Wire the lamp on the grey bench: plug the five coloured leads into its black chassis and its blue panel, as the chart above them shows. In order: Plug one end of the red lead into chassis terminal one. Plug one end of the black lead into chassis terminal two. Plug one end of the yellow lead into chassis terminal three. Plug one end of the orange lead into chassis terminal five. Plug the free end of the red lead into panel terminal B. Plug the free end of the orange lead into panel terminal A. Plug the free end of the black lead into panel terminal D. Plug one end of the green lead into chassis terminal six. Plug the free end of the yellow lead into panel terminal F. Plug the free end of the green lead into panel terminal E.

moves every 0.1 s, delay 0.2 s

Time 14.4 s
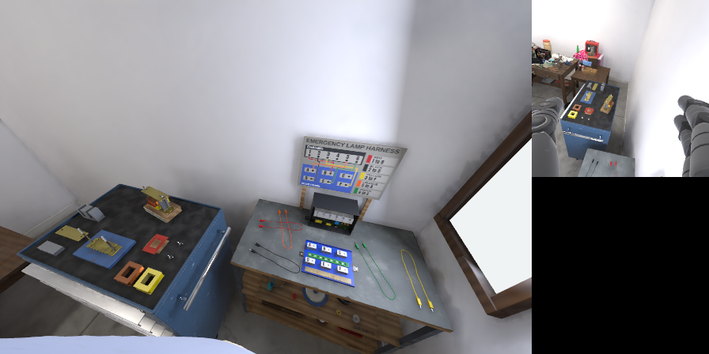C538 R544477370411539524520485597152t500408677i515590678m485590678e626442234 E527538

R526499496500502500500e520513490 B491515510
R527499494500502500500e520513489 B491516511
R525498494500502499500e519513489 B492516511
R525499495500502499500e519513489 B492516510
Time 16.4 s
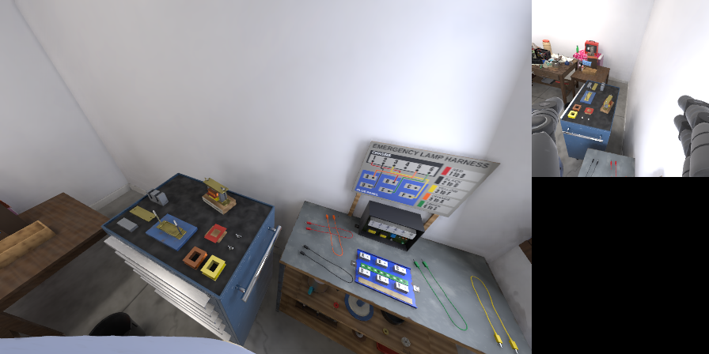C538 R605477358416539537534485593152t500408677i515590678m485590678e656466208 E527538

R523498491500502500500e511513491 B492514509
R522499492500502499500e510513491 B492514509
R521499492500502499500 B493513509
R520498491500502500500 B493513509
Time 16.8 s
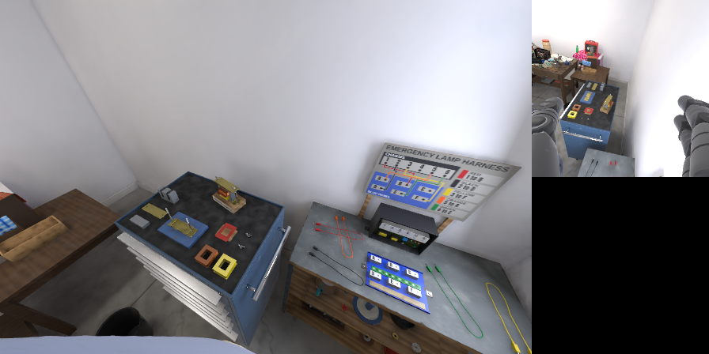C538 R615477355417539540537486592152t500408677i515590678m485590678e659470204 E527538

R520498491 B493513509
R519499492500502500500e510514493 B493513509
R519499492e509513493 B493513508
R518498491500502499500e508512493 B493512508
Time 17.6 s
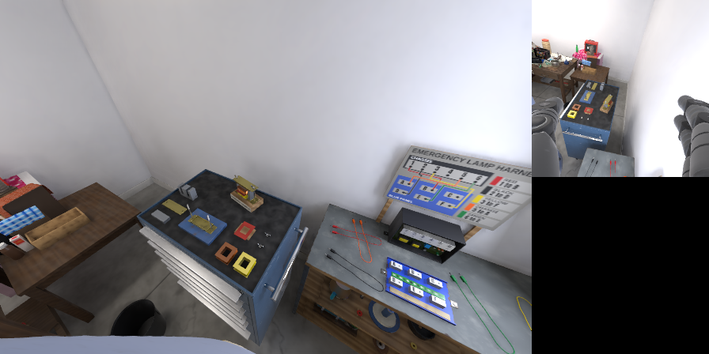C538 R634477349419539544542485590152t500408677i515590678m485590678e664477197 E527538

R515498491500501500500e507511494 B494511507
R515499493499501499500e507512495 B494510507
R514499493500502499500e507511495 B495510506
R513499493e505509496 B495509506
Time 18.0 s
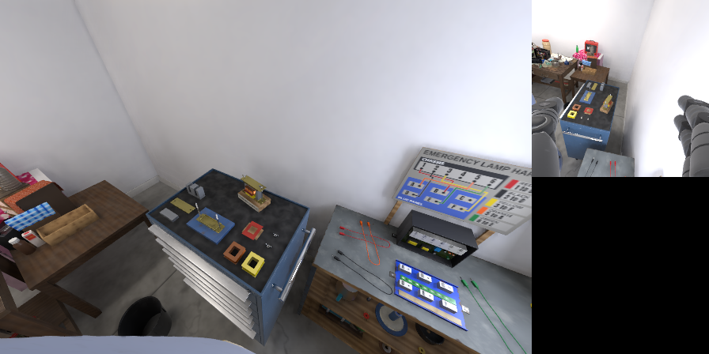C538 R642478346420539545543486589152t500408677i515590678m485590678e666480194 E527538

R513499493500501500500 B495509506
R512498493500501500500 B495509506
R511498493 B496508505
R509497493500501500500 B496508505
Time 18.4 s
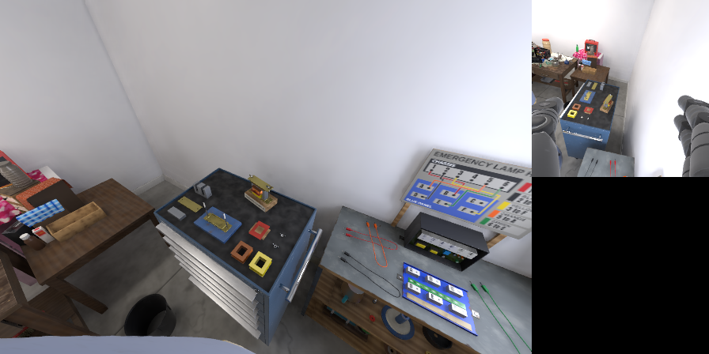C538 R649478343421539547545485588152t500408677i515590678m485590678e667482192 E527538

R510498494 B496508505
R509499494500501499500 B496507505
R508499495500501499500 B497506504
R508498494500501500500 B497506504
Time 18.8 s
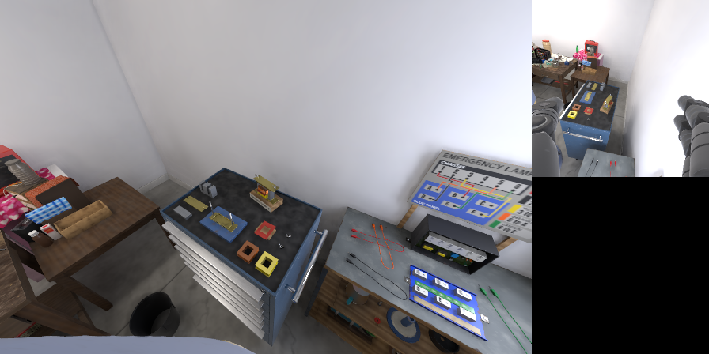C538 R655477341421539548546485587152t500408677i515590678m485590678e668483190 E527538

R508499495 B497506504
R506499495500501500500 B497505504
R504498496 B497504503
R504498496 B498504503
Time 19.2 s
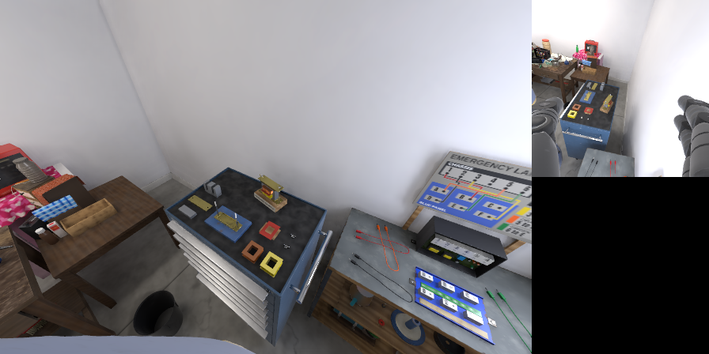C538 R659477339422539549547485587152t500408677i515590678m485590678e668485188 E527538

R504499496 B498504502
R503499498 B498503502
R502498498500501500500 B498503502
R501498497
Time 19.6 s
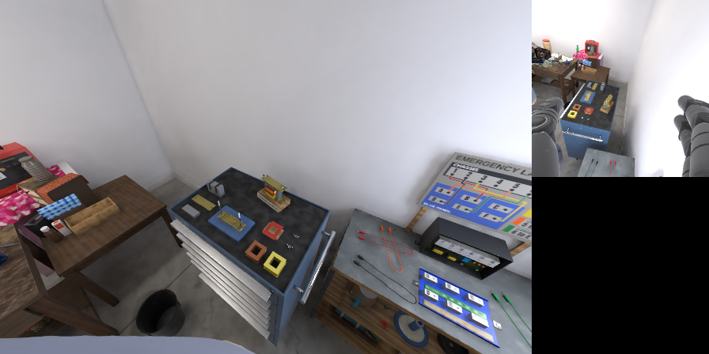C538 R662477337422539550548485587152t500408677i515590678m485590678e669485188 E527538

R500498497 B499502501
R500498498
R499499499
R499499499 B500501501
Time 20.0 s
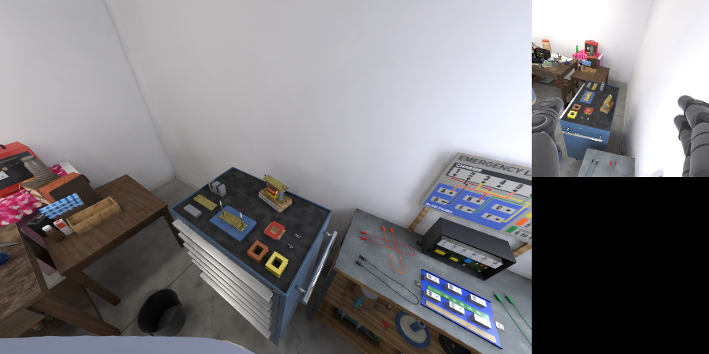C538 R663477337423539550549485586152t500408677i515590678m485590678e669486187 E527538

hold
hold
hold
hold
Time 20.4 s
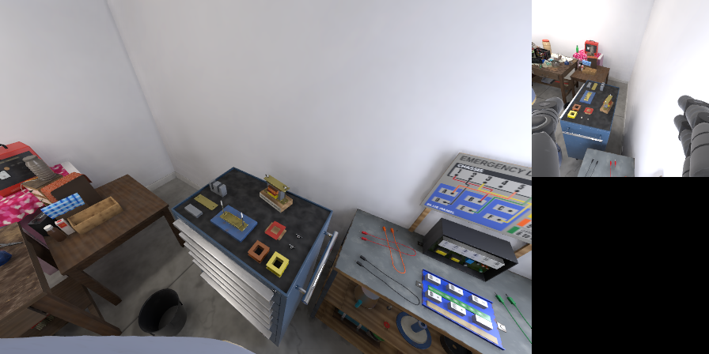C538 R664477337423539550549486586152t500408677i515590678m485590678e669486187 E527538

E497500
E480501
E452502
E419504
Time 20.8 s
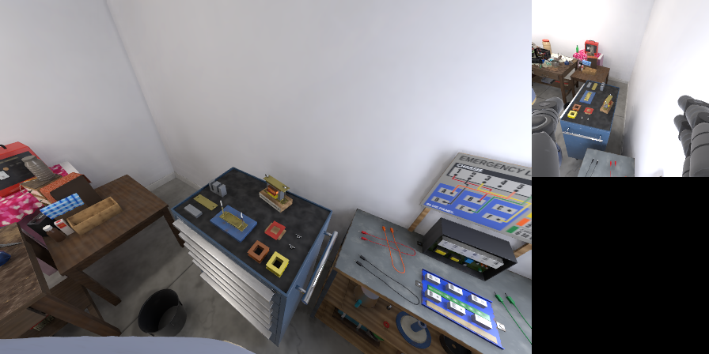C538 R662477340422539549547485587152t500408677i515590678m485590678e670486191 E526538

E388506
E366507
E354507
E354507
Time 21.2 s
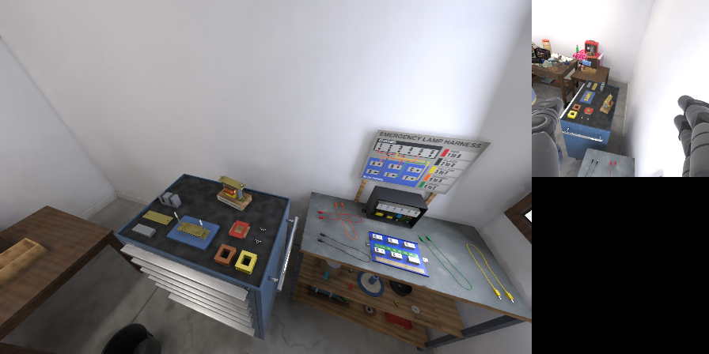C539 R604477397409539513508486599152t500408677i515590678m485590678e672485264 E502539

E365507
E388506
E419504
hold
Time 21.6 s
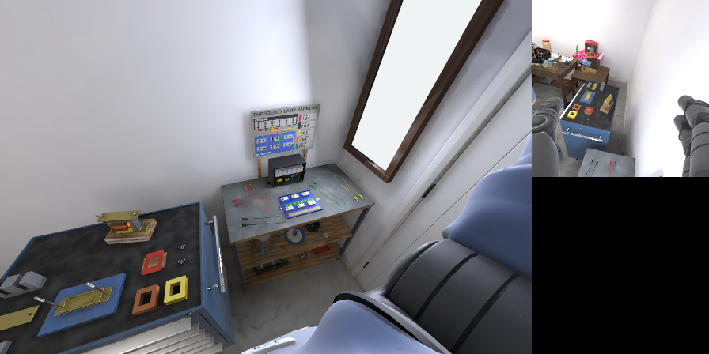C541 R494476428417539459451485586152t500408677i515590678m485590678e625485356 E468541

hold
hold
hold
hold
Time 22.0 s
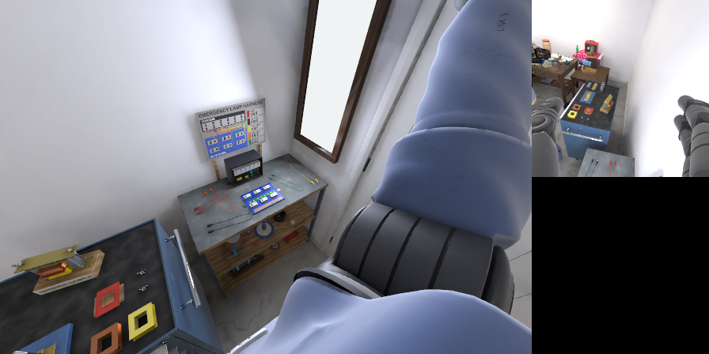C541 R463476425425539447438485577152t500408677i515590678m485590678e604485374 E459541

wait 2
R497505499496500496500t500506500i500494500m500494500
R493513500491500492500t500512500i500488500m500488500
R488522503486499488500t500511500i500489500m500489500
R485529504482499485500t500510499i500490499m500490499
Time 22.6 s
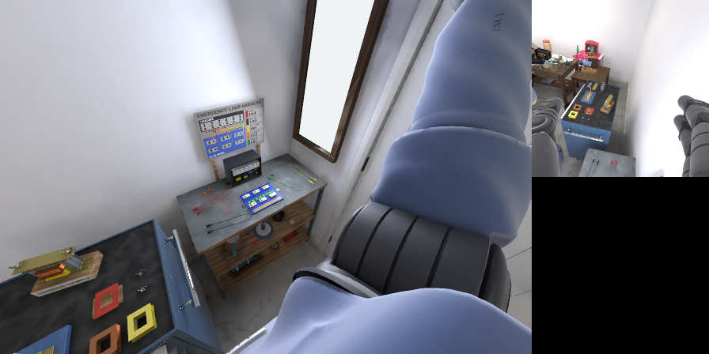C541 R462478425426540445438491578152t500412677i515586679m485586679e601486377 E459541

R483534505479500482500t500507499i500490499m500490499
R483535503479500481500t500506500i500489500m500489500
R482536502479500480500t500506500i500488500m500488500
R481538501478500479500t500507500i500488500m500488500
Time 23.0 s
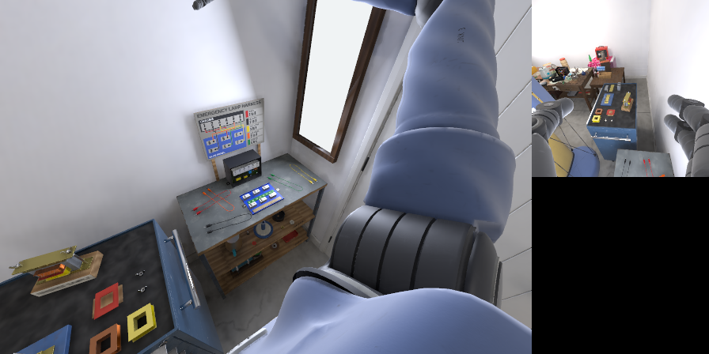C541 R456491427436539434439528575124t500425676i515572678m485572678e591495387 E459541

R480541502478500479500t500508500i500488500m500488500e468530526
R480544502477500478500t500508500i500488500m500488500e468530524
R479547500477500476500t500508500i500488500m500488500
R479549500477501476500t500509500i500488496m500488496
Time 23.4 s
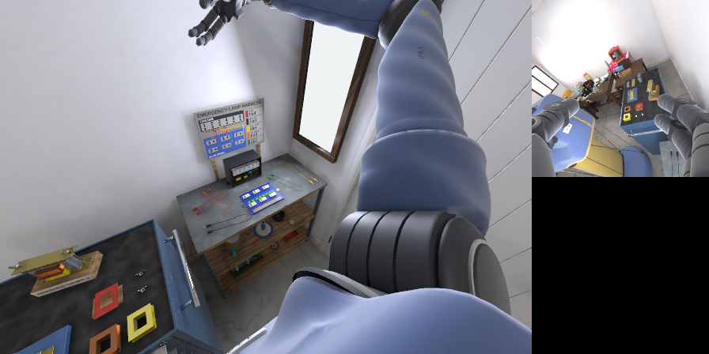C541 R448509429448533421455568558102t500433677i515558678m485558678e578506398 E459541

R478551498477501476500t500509500i500488490m500488490
R479552496478502477500t500510500i500487484m500487484
R479552493479502479500t500509500i500488486m500488486
R482547491482503483500t500511494i500489492m500489492e482540512
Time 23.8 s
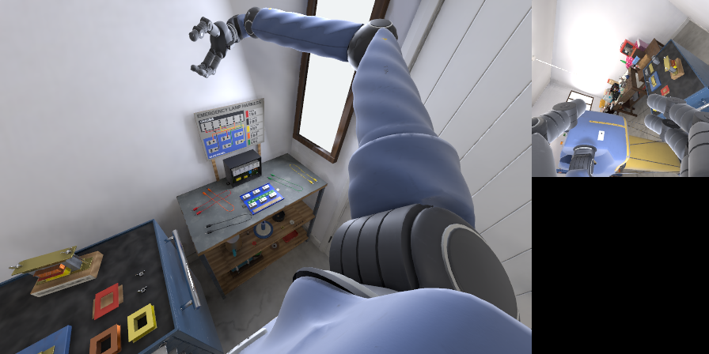C541 R440531429458521412486595529075t500443677i515541671m485541671e567522406 E459541

R483544490484504485500t500512489i500497497m500497497
R486536489486504489500t500512485i500496499m500496499
R490529489489504493500t500513487
R492526490491505495500t500510492i500497500m500497500
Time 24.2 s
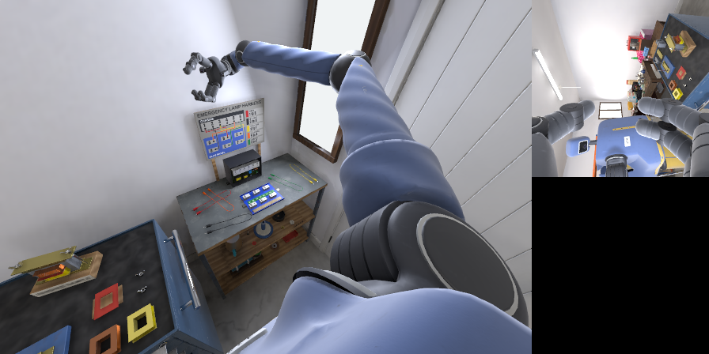C541 R432551426457507410512599502050t500458669i515531660m485531660e563540410 E459541

R492524490492505496500t500506498i500499500m500499500
R492526489492505496500t500498504i500496499m500496499
R491528488492505495500t500495501i500499500m500499500
R491530488492505494500t500502499
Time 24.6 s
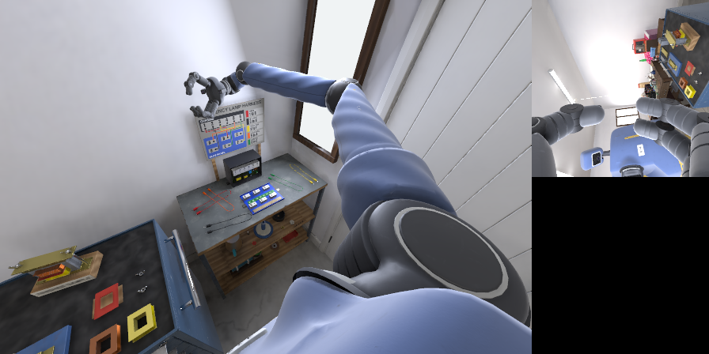C541 R428562422452499413519597488036t500469659i515528660m485528660e565558410 E459541

R490534487493506492500
R488543486494506488500i500501500m500501500
R487550486495506484500t500502499
R487552487497506481500
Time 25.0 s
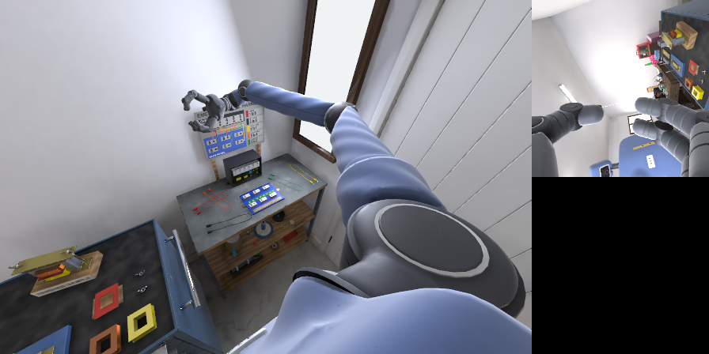C541 R424577418445495417528593476034t500470659i515527660m485527660e568575408 E459541

R488551489500506479500
R488549491503506478500
R488548492505506477500
R489547493506507476500e488490504
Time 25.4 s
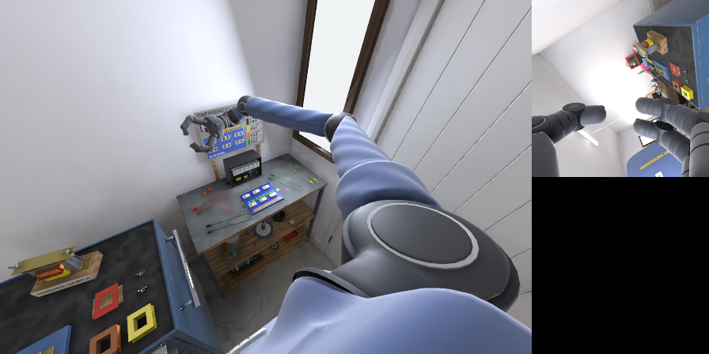C541 R418601413438509422551580469034t500471659i515527660m485527660e568577408 E459541

R490545494508508475500e486492504
R491543495509508475500e484489504
R490541496510509476500
R490539497511509476500
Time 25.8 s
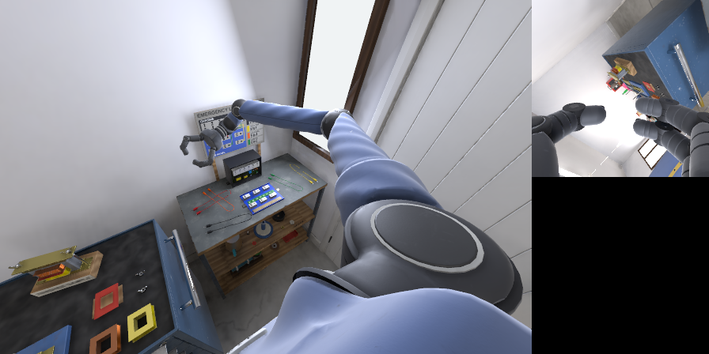C541 R414622412439537430573561468034t500471659i515528660m485527660e563574410 E459541

R491539497512510477500
R491538497513511477500
R491540496514512478500
R490540496514513479500
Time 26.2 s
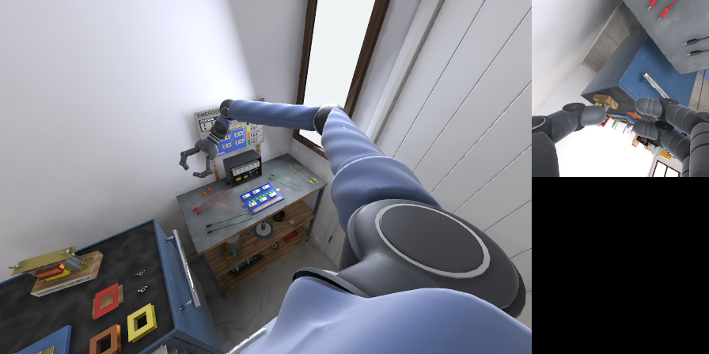C541 R410642412448566446585538464034t500471659i515528660m485527660e554571411 E459541

R491543496514513480500
R490544496514514481500
R490546496515514483500e460503500
R491547496515514484500
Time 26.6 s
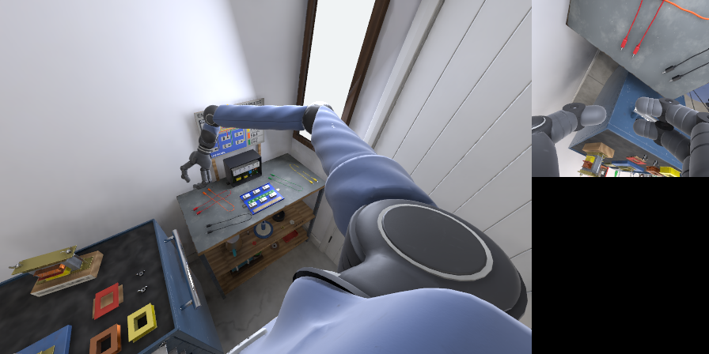C541 R407661412463588470586520454034t500471659i515528660m485527660e541571412 E459541

R492548496515514485500
R492549495514513487500
R493546496512511490500
R495541496510508493500
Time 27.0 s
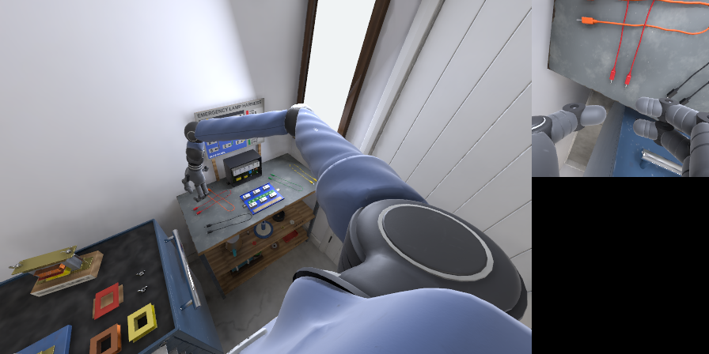C541 R404682412481598494579512440034t500471659i515528660m485528660e523575411 E459541

R497534497507505496500
R498525497504503498500
R500516497
R500506498
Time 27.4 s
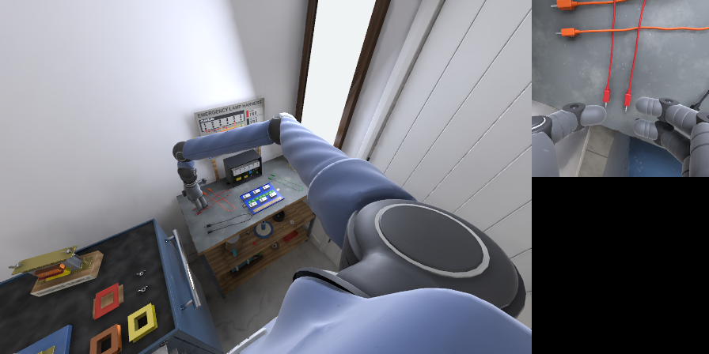C541 R403699412490599508574513434034t500471659i515528660m485528660e514582408 E459541

R500500499501500500500
hold
hold
hold
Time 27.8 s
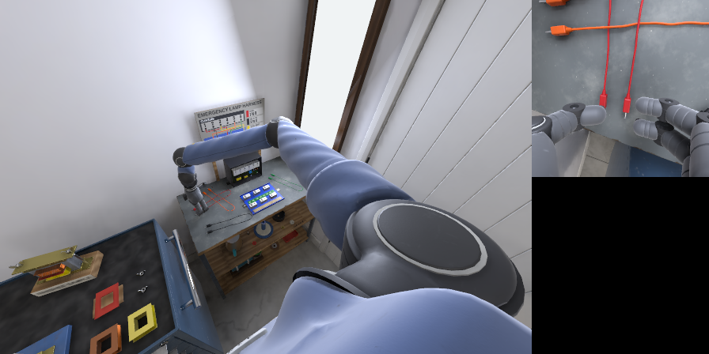C541 R403702412490599509574513434034t500471659i515528660m485528660e513583408 E459541

hold
R500497497
hold
hold
hold
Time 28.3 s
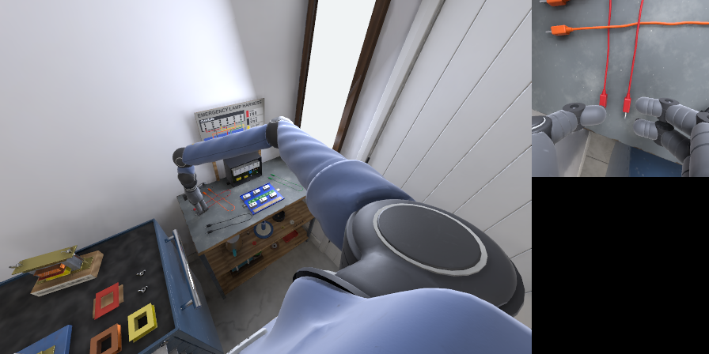C541 R403702411490599509574513434034t500471659i515528660m485528660e513583408 E459541

R503509499500504500500t500505500i500495500m500495500e499504499
R506519499500507500500
R505519499500505500500i500495500m500495500
R503513498t500503500i500495500m500495500
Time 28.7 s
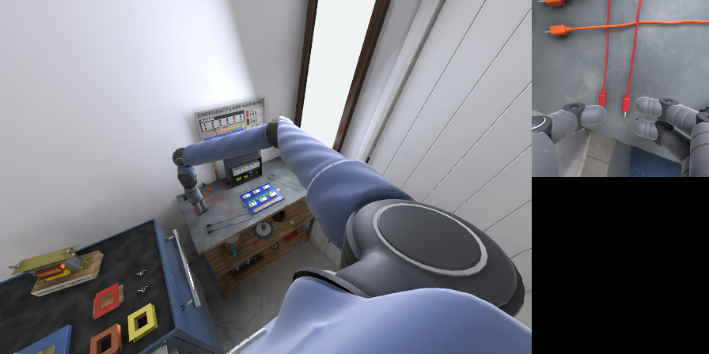C541 R403705412491599509571513431030t500473659i515526660m485526660e513584408 E459541

R501509498i500496500m500496500
R500507499t500503500
R499507499t500500499i500499500m500499500
R500507499t500504498i500496498m500496498
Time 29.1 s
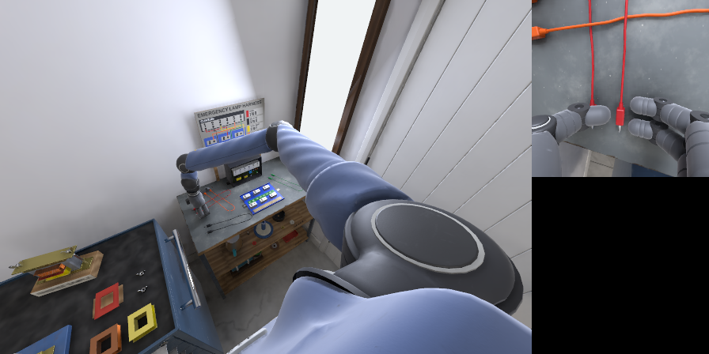C541 R404711411491599509569513429020t500477659i515520660m485520660e513587407 E459541

Rt500507497i500493497m500493497
Rt500508497i500493497m500493497
Rt500505499i500496499m500495499
Rt500495505i500506504m500506504
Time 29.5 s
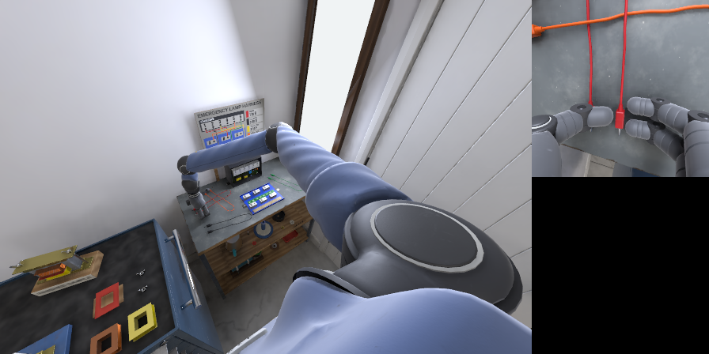C541 R404712412491599510569514429009t500483655i515515657m485515657e512588407 E459541

R501503498t500493506i500508505m500507504
Rt500492506i500509505m500508505
Rt500494504i500509505m500509505
Rt500496502i500510505m500509505
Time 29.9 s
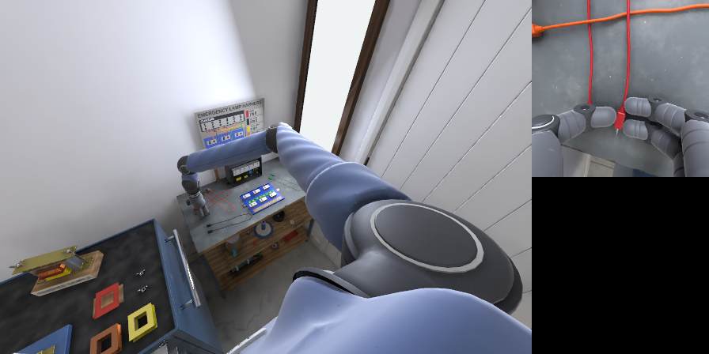C541 R404712412490599510569514429011t500481658i515514657m485515658e512588407 E459541

Rt500507499i500500503m500499503
R502503497t500509498i500498502m500498502
R501502497m500497502
R500502498t500506499i500497502m500497502
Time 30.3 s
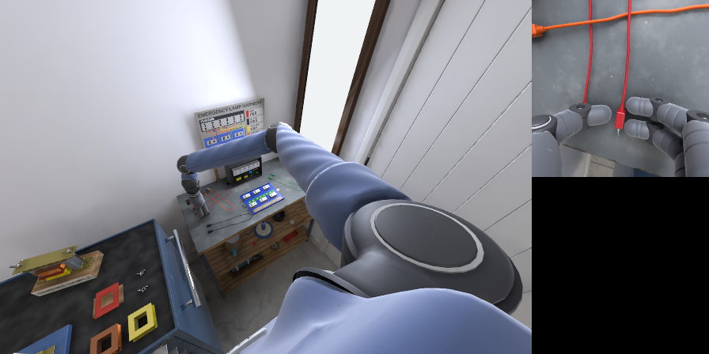C541 R404712412491599509569513429012t500480660i515515658m485515658e512588407 E459541

R500501498t500499499m500502501
Rt500499499i500501501m500501501
R500501499t500502498i500499500m500499500
Rt500505498i500499500m500498500
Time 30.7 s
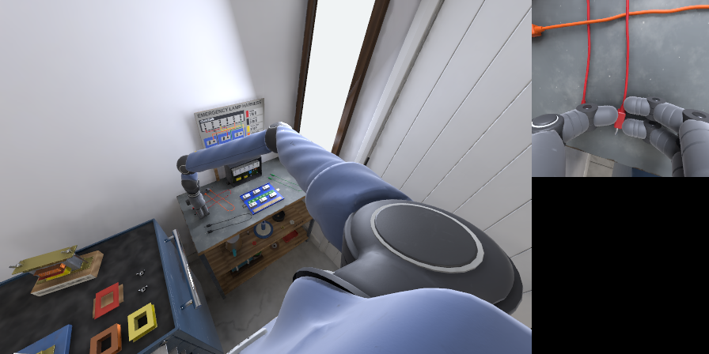C541 R404711412491599509569513429006t500484659i515512659m485513659e512588407 E459541

R500500498
R500499498
hold
hold
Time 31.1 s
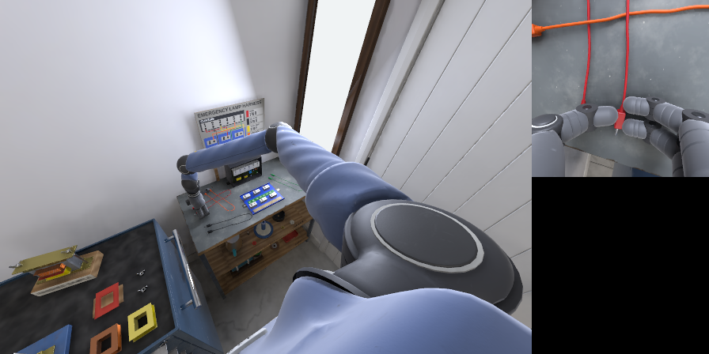C541 R404711411491599509569513429005t500486658i515512659m485513659e512587407 E459541

R500498498
R500496498
R500494499
R500491499
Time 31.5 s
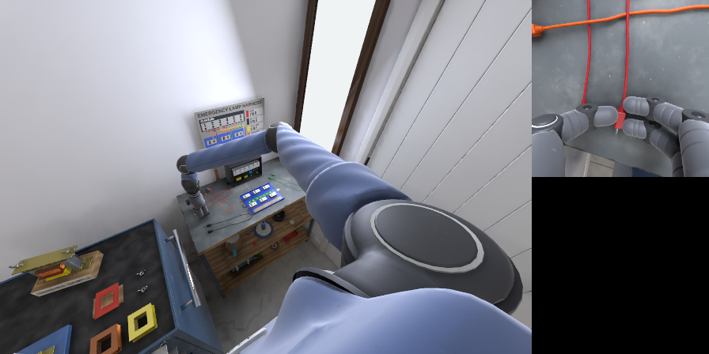C541 R404711411491599509569513429005t500486658i515513660m485514660e513587407 E459541

R500489499
R500487499
R500488499
R500492498
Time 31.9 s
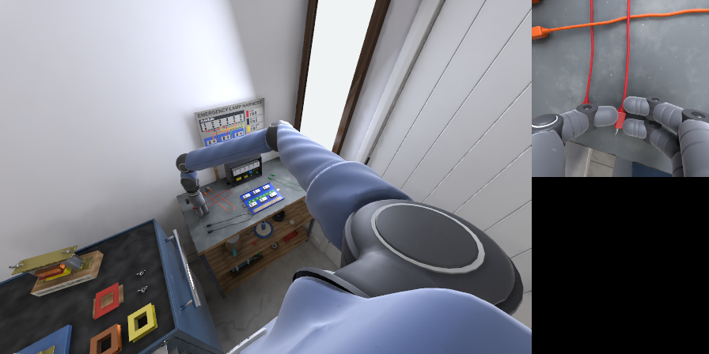C541 R404708411491599509569513429005t500486659i515513660m485514660e513585408 E459541

hold
hold
R500490499
R502479500501501501500
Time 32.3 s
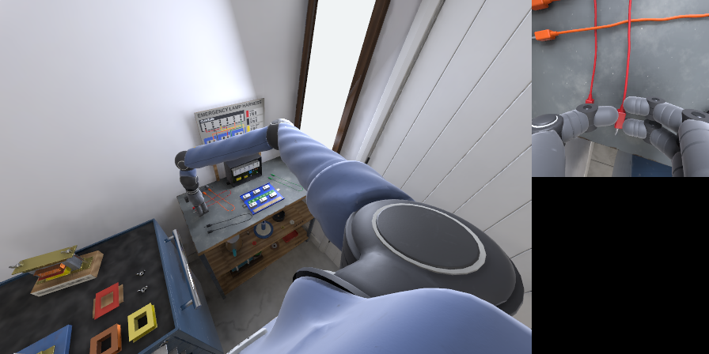C541 R404706411491599509569513429005t500486659i515513660m485514660e513585408 E459541

R506469502502505502500
R512463503504509504500
R520461508508514508500
R528464512510520512500e552488507
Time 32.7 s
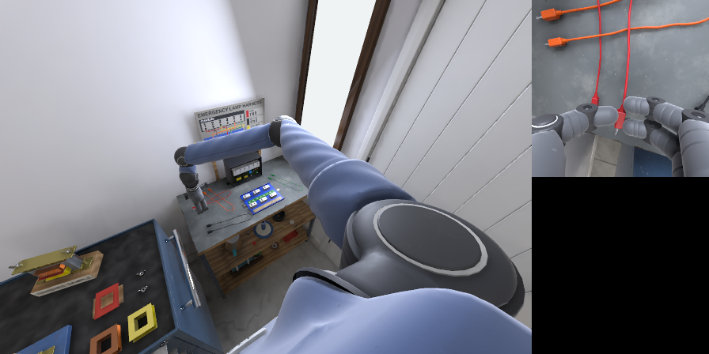C541 R406696412489599512565517426005t500486659i515513660m485514660e520579410 E459541

R534472514510523516500
R536479515510524518500
R539484518506526519500
R541487520501527520500
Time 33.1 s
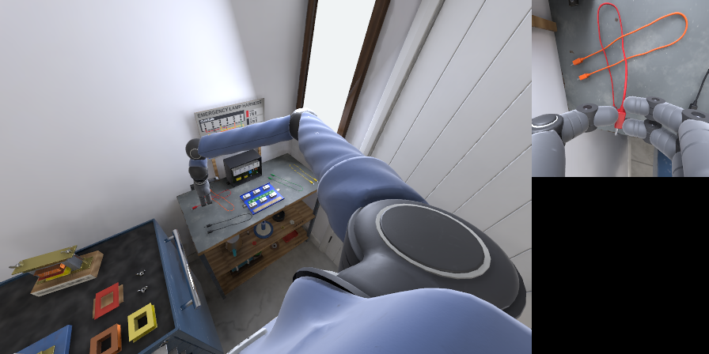C541 R418682418476592531535538415005t500486659i515513660m485514660e544577412 E459541

R544491522494528519500e568502489
R546495523486528517500e565499487
R541497523479525513500e551495488
R538501522474523508500
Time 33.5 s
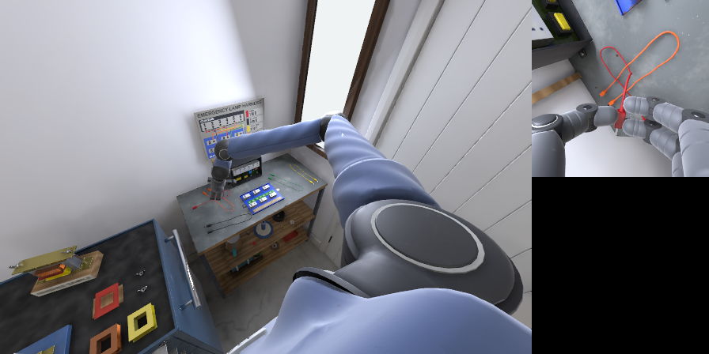C541 R435678428467585541487538409005t500486659i515513660m485514660e571577408 E459541

R533502521472521504500
R530505520472519500500
R526507523472518498500
R520508525474517497500
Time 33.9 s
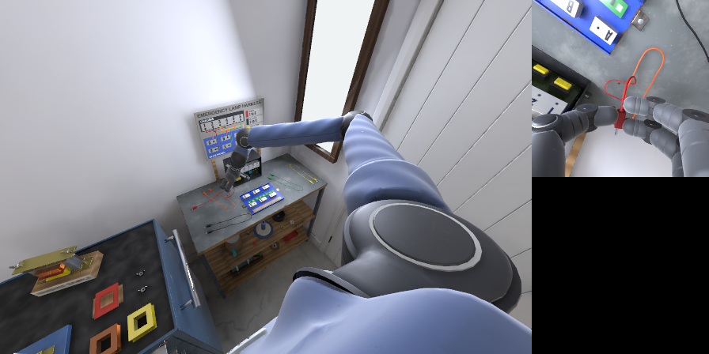C541 R451679437469593518453501412005t500486658i515513660m485514660e582575405 E459541

R512509527479513496500
R503508527485510497500
R496506522492506497500
R494504515497502498500
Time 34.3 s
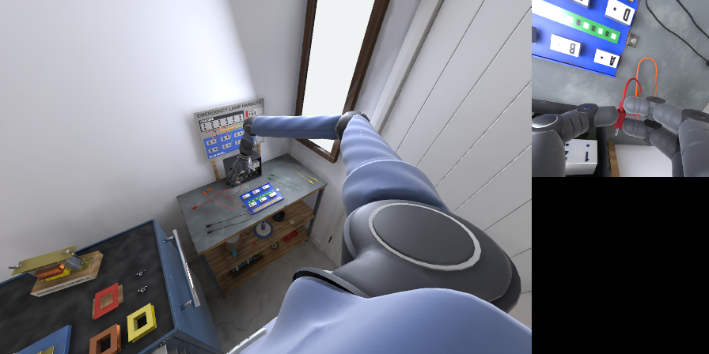C541 R458683448473596491434475429005t500486658i515513660m485514660e573577407 E459541

R495501507
hold
hold
hold
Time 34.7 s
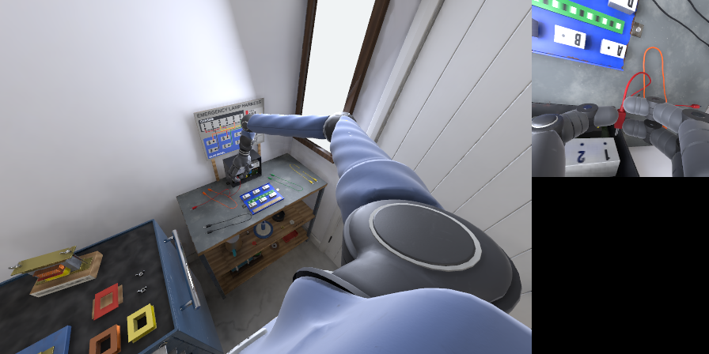C541 R457685453475596487431473433005t500486659i515513660m485514660e568578408 E459541

hold
hold
hold
R499499498
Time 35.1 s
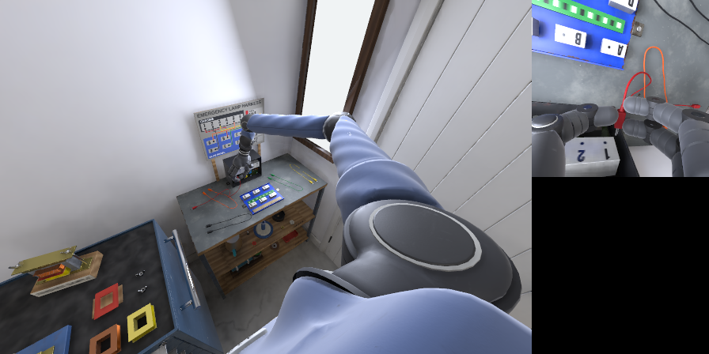C541 R457685454475596487431473433005t500486659i515513660m485514660e568578408 E459541

hold
hold
R500498499
hold
R501498503500501500500
